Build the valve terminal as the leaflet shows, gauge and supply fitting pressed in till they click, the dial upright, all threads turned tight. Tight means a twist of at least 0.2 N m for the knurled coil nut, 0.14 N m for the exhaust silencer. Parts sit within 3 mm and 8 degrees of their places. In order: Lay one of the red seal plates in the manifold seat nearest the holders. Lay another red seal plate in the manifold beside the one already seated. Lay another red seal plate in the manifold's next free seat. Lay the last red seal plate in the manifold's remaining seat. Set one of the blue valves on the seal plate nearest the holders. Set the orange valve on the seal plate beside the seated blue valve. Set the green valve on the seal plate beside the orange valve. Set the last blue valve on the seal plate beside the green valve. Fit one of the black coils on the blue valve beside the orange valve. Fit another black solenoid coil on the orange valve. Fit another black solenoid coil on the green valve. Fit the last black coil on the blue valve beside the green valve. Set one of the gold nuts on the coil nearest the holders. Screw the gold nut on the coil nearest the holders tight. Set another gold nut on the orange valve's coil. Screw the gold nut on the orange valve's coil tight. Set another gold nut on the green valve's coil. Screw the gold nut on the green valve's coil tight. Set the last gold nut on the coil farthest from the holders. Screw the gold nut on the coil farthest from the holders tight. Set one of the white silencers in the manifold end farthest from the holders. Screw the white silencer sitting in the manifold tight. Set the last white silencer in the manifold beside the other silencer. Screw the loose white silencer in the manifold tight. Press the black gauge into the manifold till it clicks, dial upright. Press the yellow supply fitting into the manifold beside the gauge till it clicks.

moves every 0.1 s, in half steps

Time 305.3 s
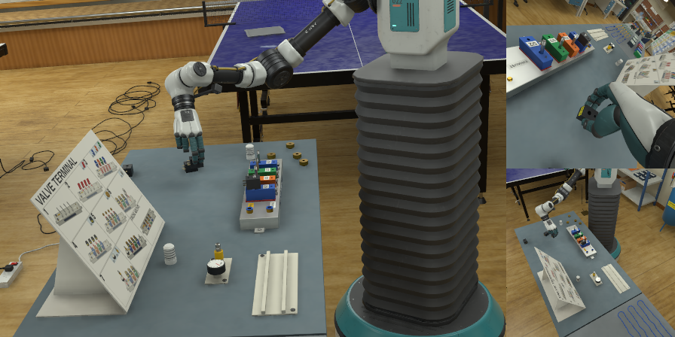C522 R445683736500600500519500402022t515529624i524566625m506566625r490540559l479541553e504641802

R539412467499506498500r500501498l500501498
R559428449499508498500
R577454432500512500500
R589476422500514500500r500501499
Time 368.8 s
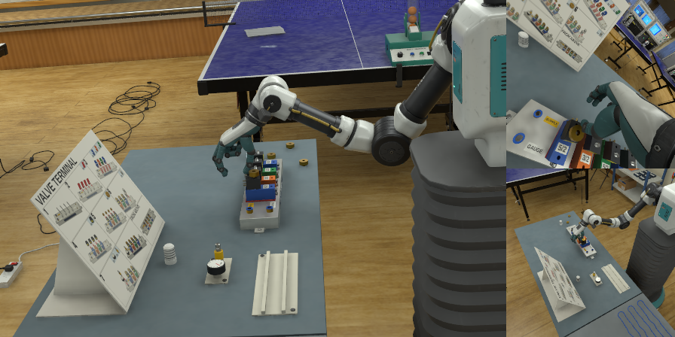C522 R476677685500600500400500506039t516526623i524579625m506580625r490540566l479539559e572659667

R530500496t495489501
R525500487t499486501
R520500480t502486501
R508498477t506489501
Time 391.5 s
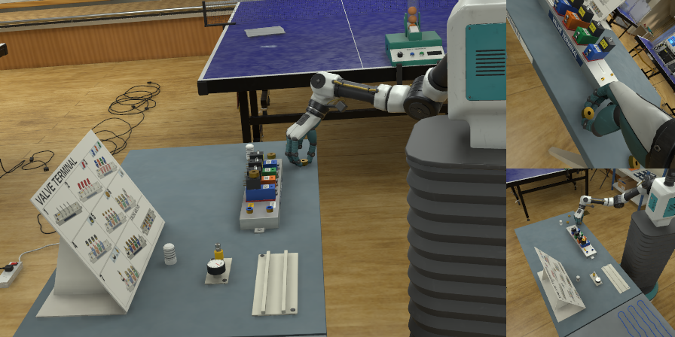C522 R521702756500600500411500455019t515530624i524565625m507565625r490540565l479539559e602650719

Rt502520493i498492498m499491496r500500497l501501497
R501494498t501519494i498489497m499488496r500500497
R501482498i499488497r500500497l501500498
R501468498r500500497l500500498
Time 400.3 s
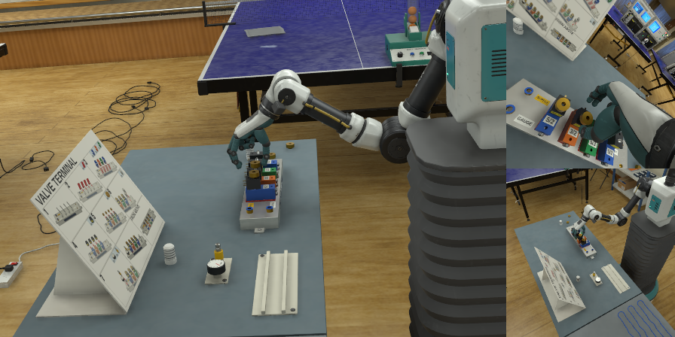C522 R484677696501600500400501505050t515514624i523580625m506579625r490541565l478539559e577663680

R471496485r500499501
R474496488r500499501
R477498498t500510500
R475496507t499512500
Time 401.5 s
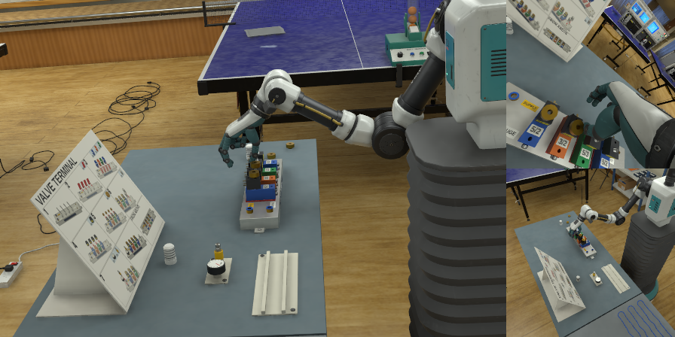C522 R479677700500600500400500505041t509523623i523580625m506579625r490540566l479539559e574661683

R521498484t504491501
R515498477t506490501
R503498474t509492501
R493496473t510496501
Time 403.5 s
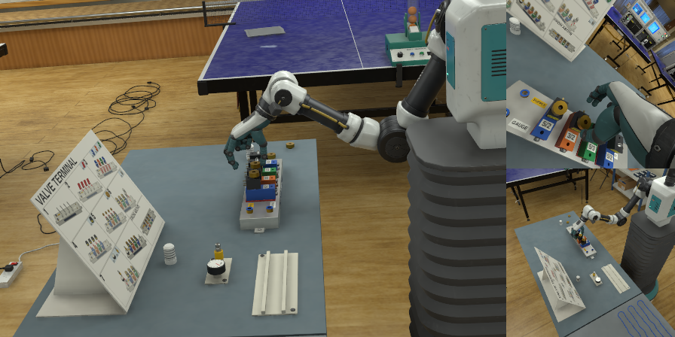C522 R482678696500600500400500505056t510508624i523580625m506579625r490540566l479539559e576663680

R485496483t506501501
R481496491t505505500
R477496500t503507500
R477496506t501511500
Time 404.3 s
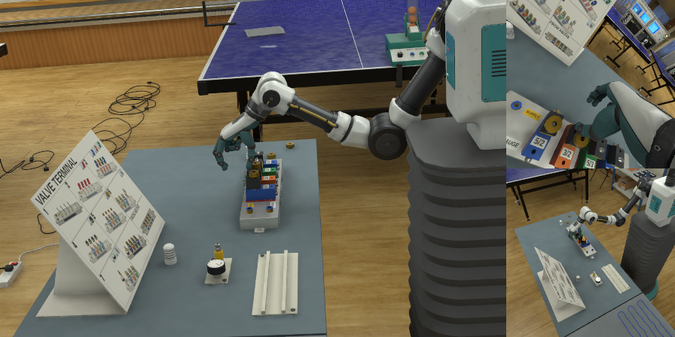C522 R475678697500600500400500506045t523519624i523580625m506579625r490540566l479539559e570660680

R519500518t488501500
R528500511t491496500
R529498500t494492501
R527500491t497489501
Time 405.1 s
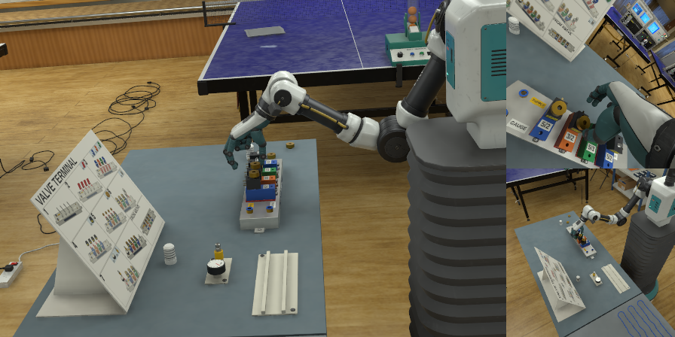C522 R482678698500600500400500505052t506512623i523580625m506579625r490540566l479539559e576663680

R485496481t511500501
R478496487t509504501
R474498495t507509501
R471498501t503512501
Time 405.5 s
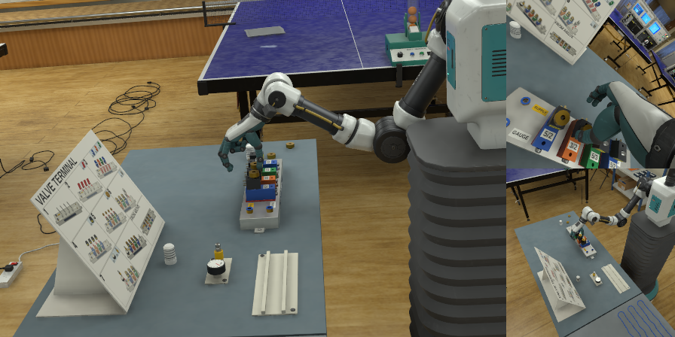C522 R479678694500600500400500505061t518503624i523580625m506579625r490540566l479539559e572661677

R473496514t499513500
R480496524t496511499
R496496530t495507499
R512496530t496501500
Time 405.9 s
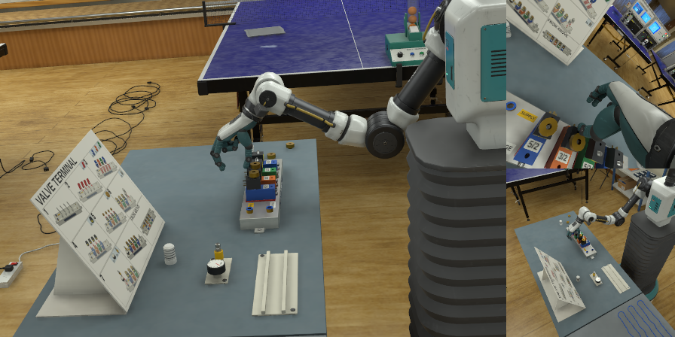C522 R474678699500600500400500505046t518518624i523580625m506579625r490540566l479539559e569659681

R526496518t497497500
R535496505t498496500
R533496491
R528498480t501494501
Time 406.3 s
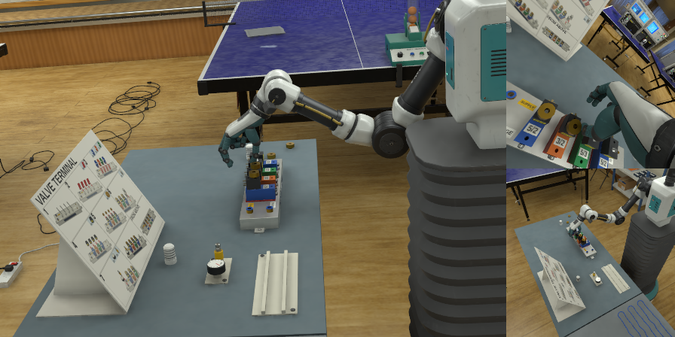C522 R479678701500600500400500505045t513520624i523580625m506579625r490540566l479539559e574661684

R520498474t503493501
R517498473t506492501
R521500471t509492501
R524498475t511496501
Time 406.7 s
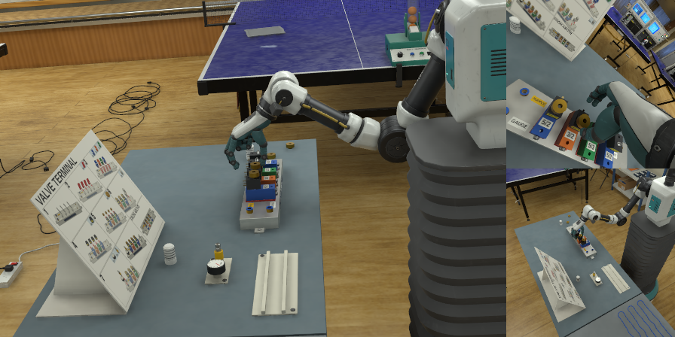C522 R483678697500600500400500505053t514511625i523580625m506579625r490540566l479539559e577663680

R525496491t505500500
R522494504t499503500
R514496507t497504500
hold
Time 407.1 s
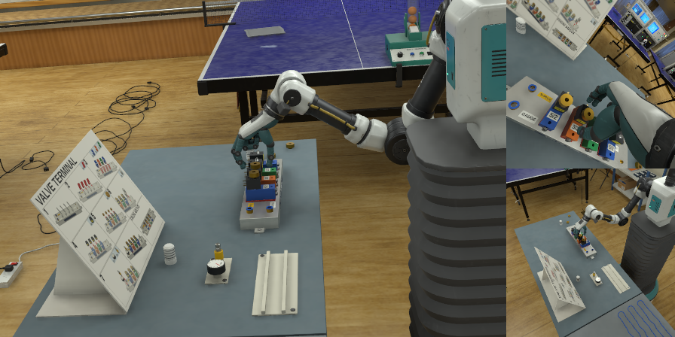C522 R488678696500600500400500505052t516513625i523580625m506579625r490540566l479539559e581665681

hold
hold
hold
hold
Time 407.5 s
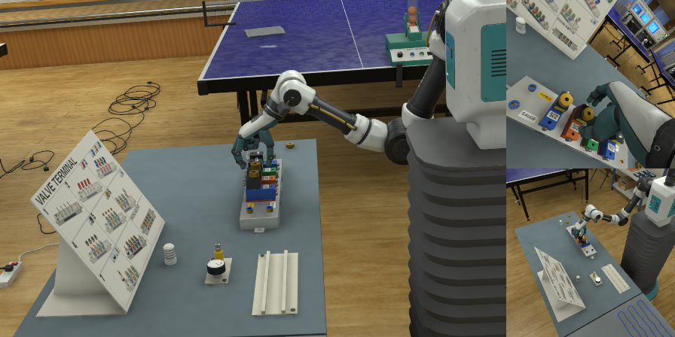C522 R487678696500600500400500505050t515514625i523580625m506579625r490540566l479539559e581665681

R502496499500458500500t500505500i500495500m500495500
R502496499500416500500
R502496501500398500500i500495500m500495500
R502498501500396500500t500505500i500495500m500496500
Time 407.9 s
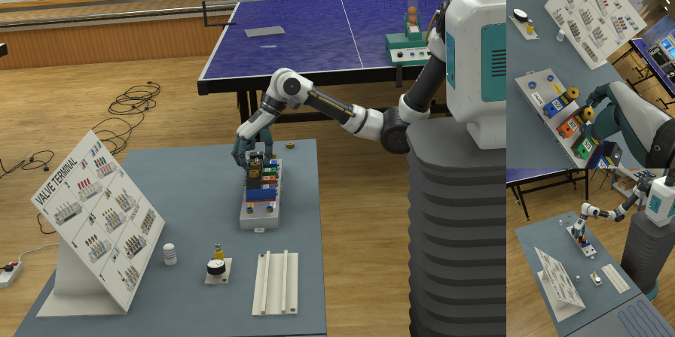C522 R488678696500600500406501466042t515518625i523575625m506575625r490540566l479539559e579660695

R502496499500396500500t500504499i500498499m500498499
R501494498498402501500t500511498i500495499m500495499r500500498l500500498
R501494496499438502500t500504499i500498500m500498500r500500499l500501500
R501494498t501510498i500495500m500495499r500500498l500501498
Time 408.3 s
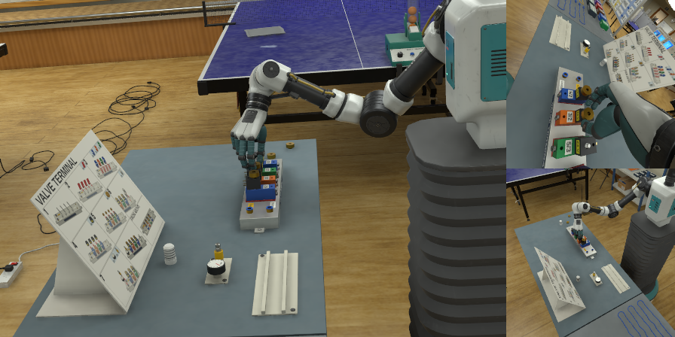C522 R487678697500600500451500413030t515526624i523570625m506570625r490540565l479539559e569652701

Rt500495501i500501501m500501501r500500501l500500501
R502496499500500500500
Rt499493501m500503501
R501496498t500497500
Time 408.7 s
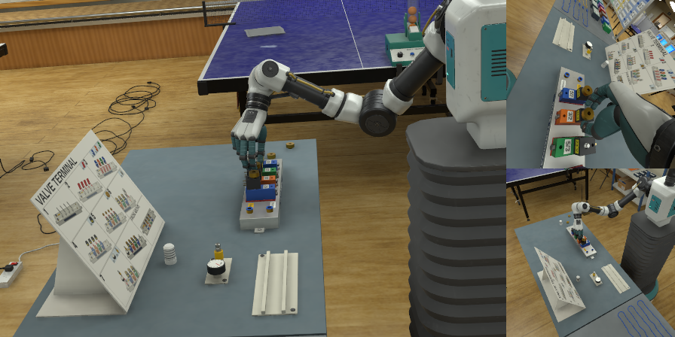C522 R488678697500600500455500411032t515523624i523570626m506570625r490540566l478539559e569651701

hold
Rt500507500i500493500m500493500
Rt500512500i500487500m500488500
Rt500512500m500488500
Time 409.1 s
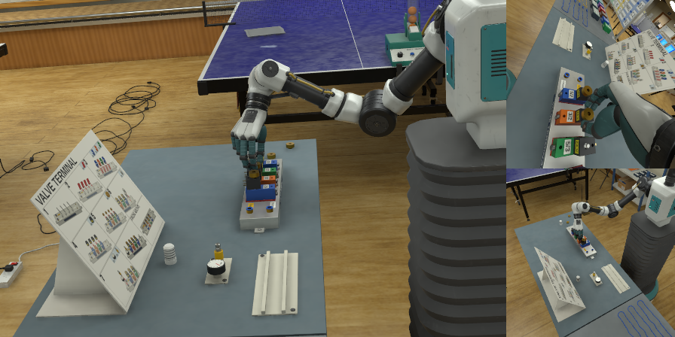C522 R488678697500600500455500411023t515527624i524565626m506566626r490540566l478539559e569652701

Rt500507500i500498499m500499499
R502498499t501512496i499493497m499494496r500500499l501500499
Rt503526489i498487494m499488493r500500497l501500497
R501498498500508500500t504534484i497481492m499482491
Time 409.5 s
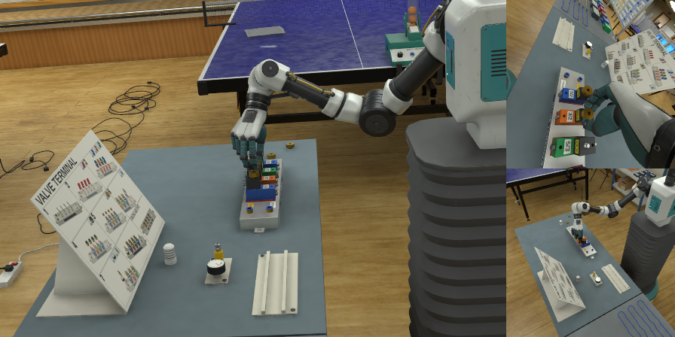C522 R488678697500600500455500411018t515530624i524563626m506564625r490540565l479539558e569652701

R501500498500542500500t504532485r500500497
R501502498500580500500t505533485i496480493m499482492r500500497l501500498
R501500498500600500500i496481493l501501498
R501500498500604500500t508533485r500500497l500501498
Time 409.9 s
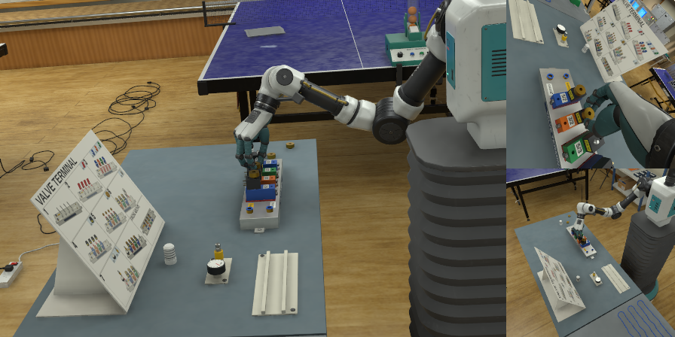C522 R488678697500600500418500442016t510531623i525561625m505563625r490540561l479539555e578658698

R499500498500606500500t510533485r500501497l500500498
R499500498500598500500
R500500500500562500500t513534485r500501498l500501498
Ri496487495m500480491r500501498l500501498
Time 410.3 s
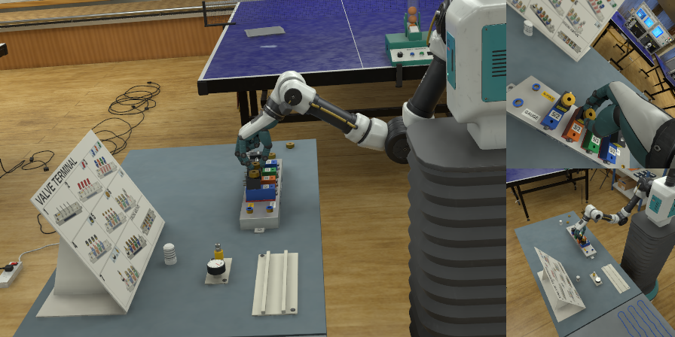C522 R487678695500600499400500503015t512531623i524558624m505564625r490541558l479540553e581665682

R502500506502506499500
hold
Ri497485494r499501499l500501499
R503498503502506499500
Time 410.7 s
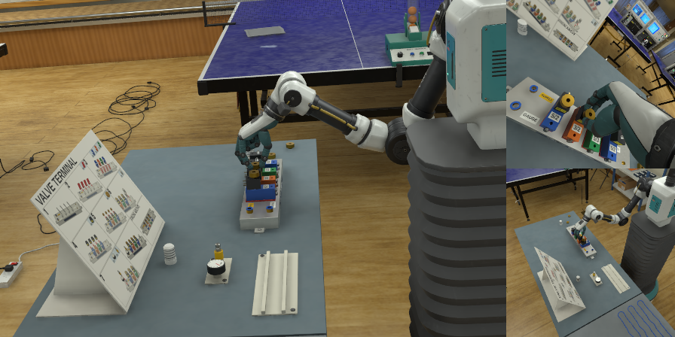C522 R487678696499600499400499504015t515531624i523559625m504564625r490541557l478541551e581665681

R503500503501532498500
R502500506499556498500
R503498505502544499500
hold
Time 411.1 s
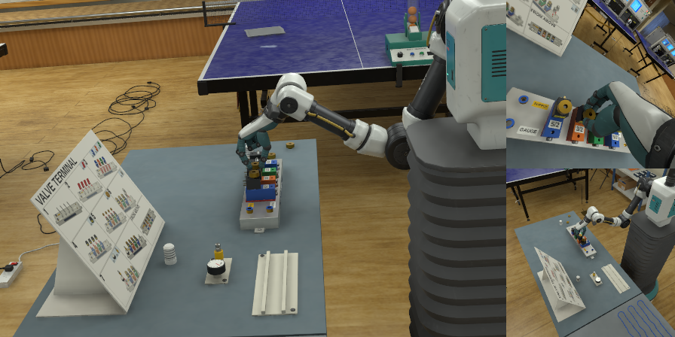C522 R487678696499600499405500530015t513531624i523559625m503564625r490542556l478542551e580665674

hold
hold
R503498505501534498500
R503498505499560498500
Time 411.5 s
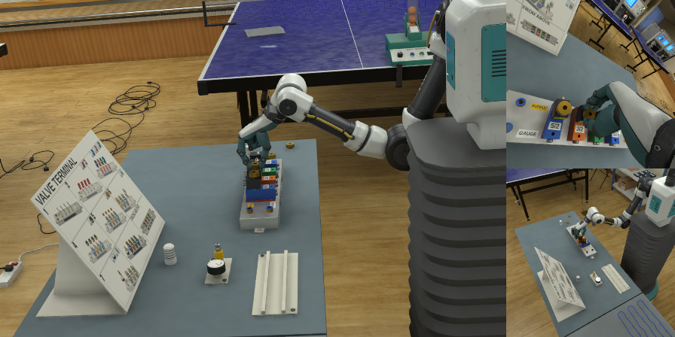C522 R487678696500600499408500539015t512531623i524559625m503563625r490542556l478542551e579665670

R503498503502546499500
hold
hold
hold
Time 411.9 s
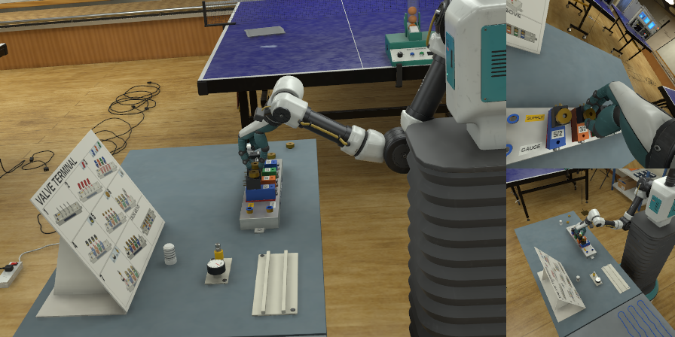C522 R487678695499600500417500556015t509531623i523558625m503564625r490542556l478542551e577665666

R503498505499522498500
R503498505499538498500t515533484i497485493m502480490r500501500
R503498505502530499500
R505498505502514499500
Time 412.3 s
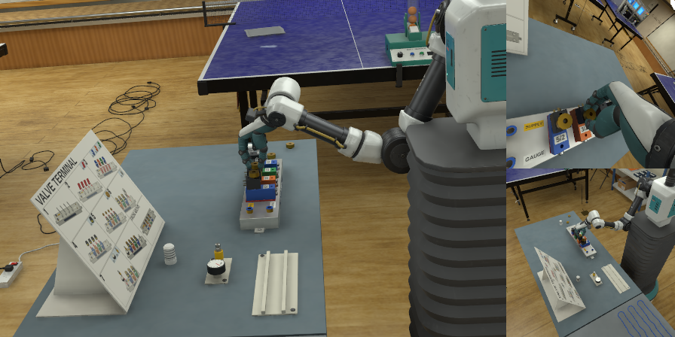C522 R487678695499600499427500569015t508531623i524557624m505565625r490543556l478542551e575664662

Rt517534484i497487494
hold
Rt508525490i497491496m500483493
Rt492504499i499498499m500495498
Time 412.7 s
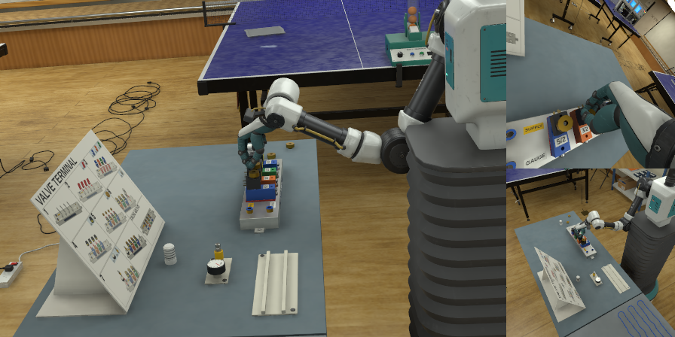C522 R486678696499600499429499570000t528547618i523555623m505563625r490543556l478542551e575663662

Rt486483506i501503501m500503501
Rt486479506i501504501m500506501
Rt486478505i501506500m500508501
Rt482471505i500511501m500507500r500499502l500498504
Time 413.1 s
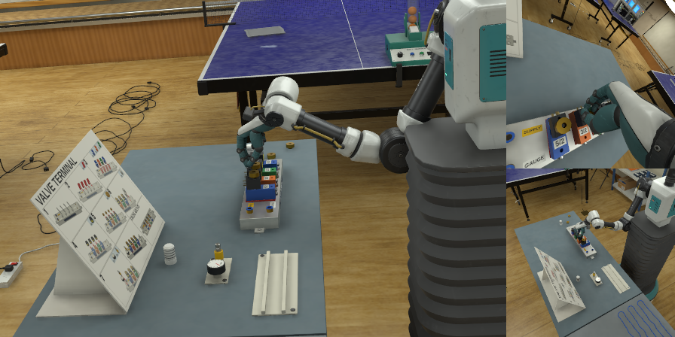C522 R486677696498600500429499571003t527544619i524559624m505566625r490543556l478542551e574663662

R513508501501500496500t483469505i500510501r500498506l500499503
Rt485479501i499508501m501502500r500499504l501498506
Rt500499500
Rt504507500r500500502l500500503
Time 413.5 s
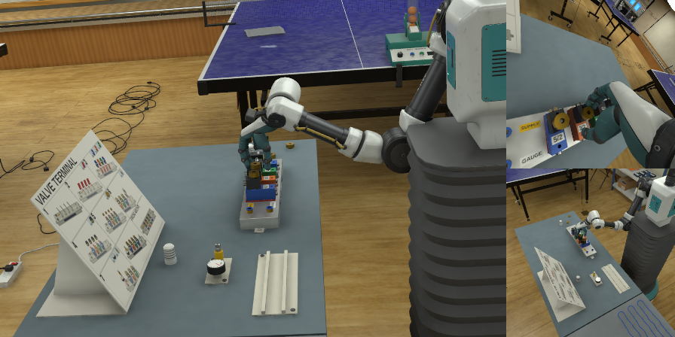C522 R488679697500600500429500571043t509513624i524570625m506572625r490541561l479539557e575663662

R501494496t506509501l500500502
R501482498r500500502
R503470503r500500502
R510460530500498500500t501501500r500500502l501500501
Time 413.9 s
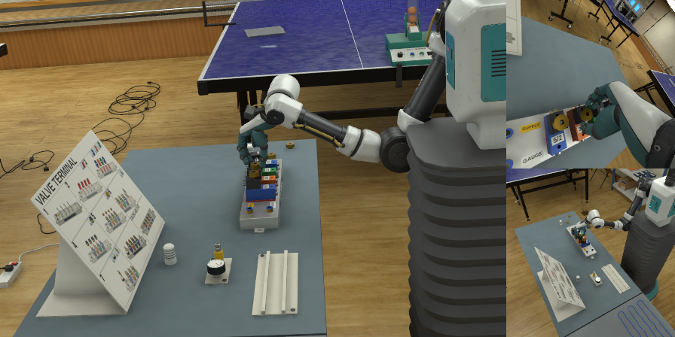C522 R487676697500600500429500571034t514522625i523571625m506572626r490541563l478539558e574663663

R517460562500496500500r500500502
R524472591500494500500
R529490608500494500500r500499501
R529496614500494500500r500499501
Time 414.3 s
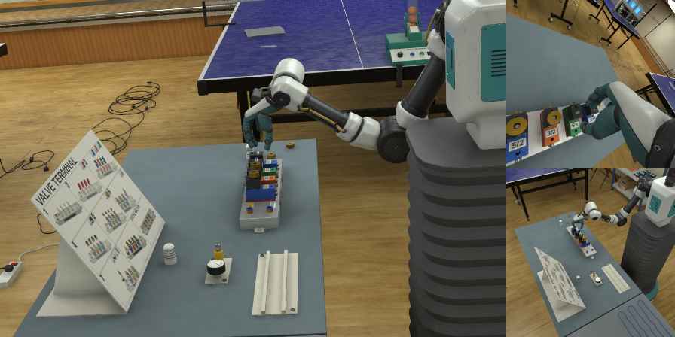C522 R492671715500600500427500568034t515522625i523571625m506572626r490541565l479539559e577663684

R529496614500492500500
R531496614500492500500
R531496614500492500500
R529496614501494502500
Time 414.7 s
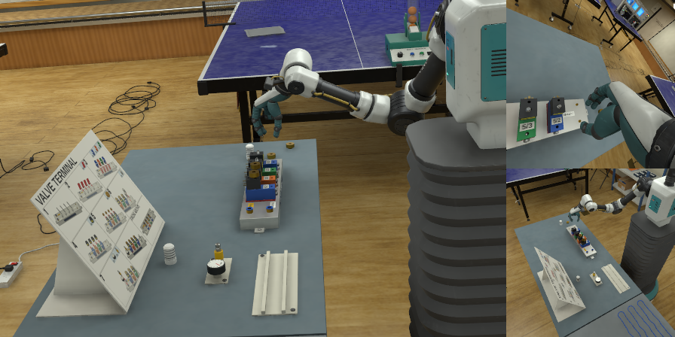C522 R497671737500600500423501564034t515522625i523571625m506572626r490540566l479539559e590654714

R529496616501494502500
R529496614500494500500
R529496614500492500500
R529496614501492502500
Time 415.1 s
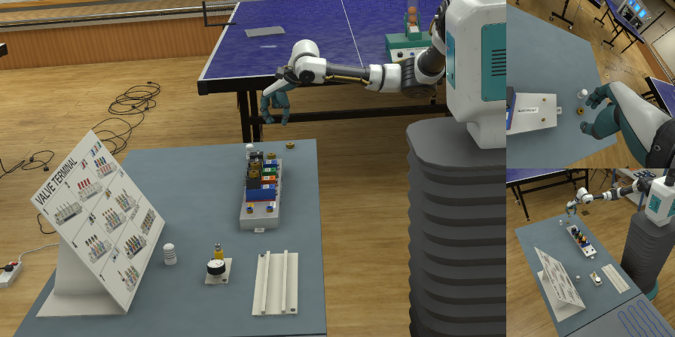C522 R504671763501600499420501560034t515522625i523571625m506572626r490540566l479539559e602637734

R529498614502494501500
R527512607502494499500
R524528595500494500500
R517552570
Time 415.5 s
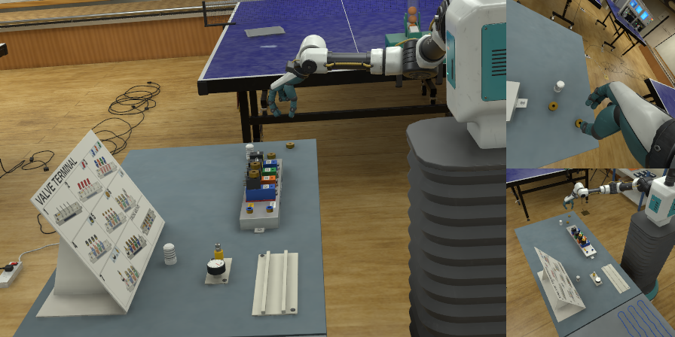C522 R510674790500600499417501555034t515522625i523571625m506572626r490540566l479539559e603628740

R512570546502498501500
R508572521
R503562505
R501542498
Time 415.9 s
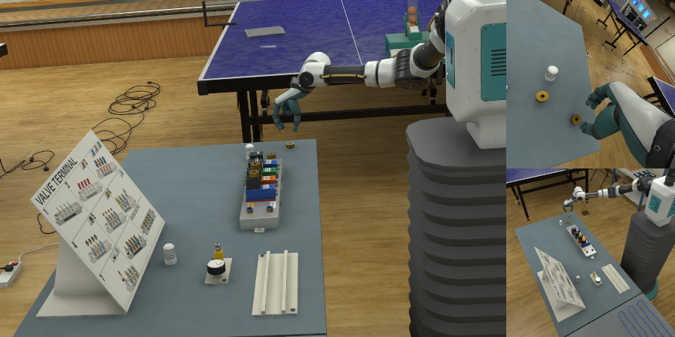C522 R512687797500600499416500554034t515522625i523571625m506572626r490540566l479539559e597634735

R501524496
R501508496
hold
hold
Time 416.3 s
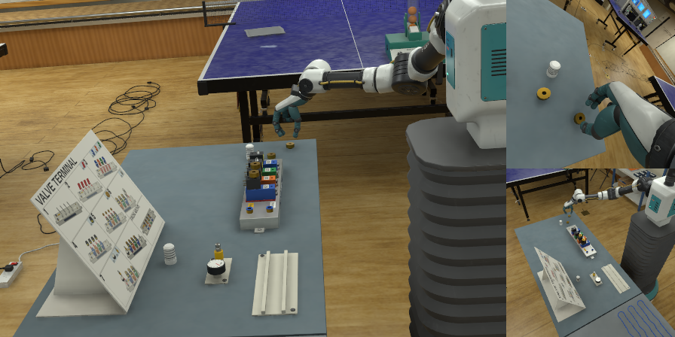C522 R512693797500600500416500555034t515522625i523571625m506572626r490540566l479539559e596636734

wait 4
R501496498
Rt500498500i500503500m500502500
R503502497
R505508495t500498500
R505518495
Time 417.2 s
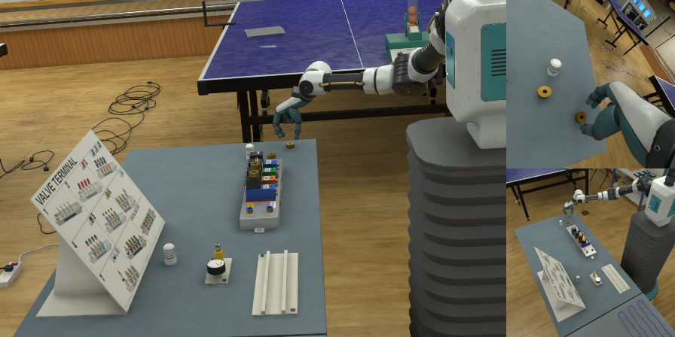C522 R512694796500600500416500555038t515521625i523574625m506574626r490540566l479539559e596637733

R505524495
R503526495
R503522495
R503514495
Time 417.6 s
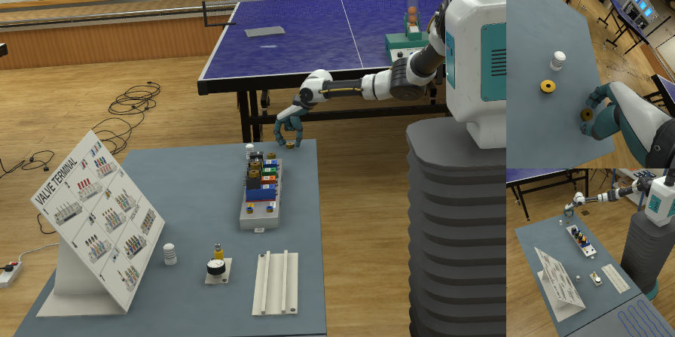C522 R513700796500600500416500555038t515520625i523574625m506574626r490540566l479539559e594639731

R501506498
hold
hold
R503496497
hold
